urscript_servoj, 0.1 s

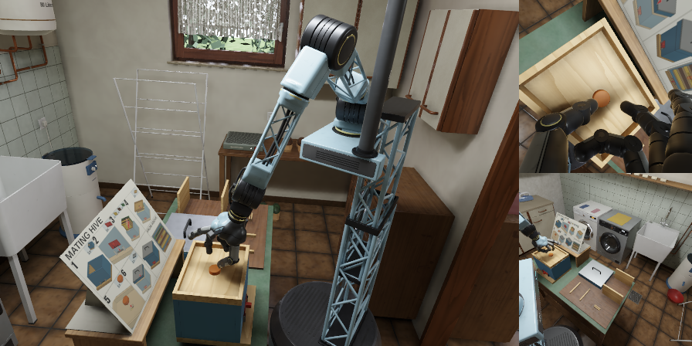R joints -95 55 -16 108 -31 9 126, 233 651 273, 31 16 -94, 94 -18 28, 38, tips 0 -25 176, 30 109 168, 0 36 178, -30 -25 119. Torso joints 831. Camera -323 1296 1012, 48 -76 -45, -83 -56 6
servoj([-1.6529, 0.9534, -0.2806, 1.8920, -0.5330, 0.1484, 2.1912])
rq_move(191)
set_thumb([0.000, -0.025, 0.176])
set_index([0.030, 0.109, 0.168])
set_middle([0.000, 0.036, 0.178])
set_ring([-0.030, -0.025, 0.119])
set_torso([0.831])

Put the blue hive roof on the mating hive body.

servoj([-1.6305, 0.9446, -0.2572, 1.9015, -0.6422, 0.1414, 2.0392])
set_thumb([0.000, -0.026, 0.176])
